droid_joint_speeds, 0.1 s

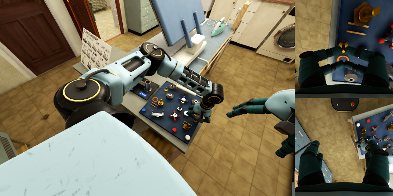R joints 108 21 -87 99 108 -96 -11, 411 -19 332, 0 0 -100, 0 100 0, 112, tips 19 -66 131, 19 66 131, -19 66 131, -19 -66 131. L joints 79 31 -106 84 82 -68 -7, 499 138 37, 0 0 -100, -46 89 0, 3, tips 19 9 109, 19 -11 109, -19 -6 108, -19 7 108. Torso joints 762. Base. Head 54 53. Camera 98 60 633, 35 48 -80, 81 -59 0

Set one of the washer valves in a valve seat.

[0.00, 0.00, 0.00, 0.00, 0.00, 0.00, 0.00, 0.00, 0.000, 0.000, 0.000, 0.000, 0.000, 0.000, 0.000, 0.000, 0.000, 0.000, 0.000, 0.000, 0.28, 0.47, 0.10, 0.48, 0.12, -0.26, -0.06, 1.00, 0.000, 0.000, 0.000, 0.000, 0.000, 0.000, 0.000, 0.000, 0.000, 0.000, 0.000, 0.000, 0.000, 0.000, 0.000, 0.00, 0.00, 0.00]
